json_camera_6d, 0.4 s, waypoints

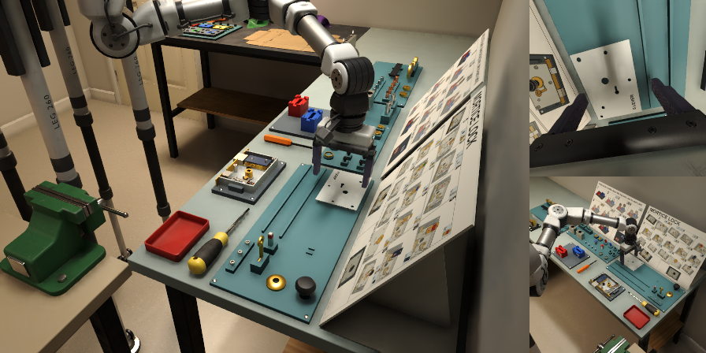R 167 -4 871, 1 83 56, -89 -25 38, 100. Camera 529, -2 -83 -56
{"arm": {"position": [0.167, -0.004, 0.871], "rotation": [-0.457, 0.503, -0.734, -0.889, -0.251, 0.382], "gripper": 0.100}}

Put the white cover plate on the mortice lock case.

{"arm": {"position": [0.178, 0.006, 0.871], "rotation": [-0.440, 0.507, -0.741, -0.898, -0.230, 0.375], "gripper": 0.100}}
